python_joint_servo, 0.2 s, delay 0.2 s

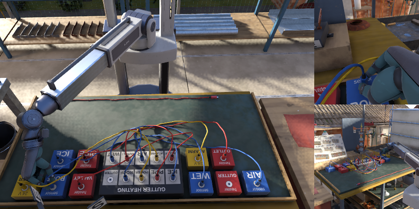R joints 30 93 290 36 -53 5, 886 -322 83, 34 54 -77, 84 -54 -1, 0, tips 15 42 121, 16 65 123, 7 32 69, -8 29 63, -17 31 56. Torso joints 575. Base. Camera 1197 34 849, -64 4 -77, 6 100 0
arm.servo_j([0.515, 1.615, 0.290, 0.628, -0.932, 0.092])
arm.gripper.move(0.000)
arm.move_thumb(0.015, 0.042, 0.121)
arm.move_index(0.016, 0.065, 0.123)
arm.move_middle(0.007, 0.032, 0.069)
arm.move_ring(-0.008, 0.029, 0.063)
arm.move_little(-0.017, 0.031, 0.056)
torso.move(0.575)
base.move(0.000, 0.000, 0.000)

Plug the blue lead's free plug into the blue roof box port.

arm.servo_j([0.514, 1.607, 0.285, 0.641, -0.905, 0.068])
arm.move_thumb(0.016, 0.053, 0.117)
arm.move_index(0.017, 0.055, 0.121)
arm.move_middle(0.007, 0.033, 0.070)
arm.move_little(-0.017, 0.032, 0.056)
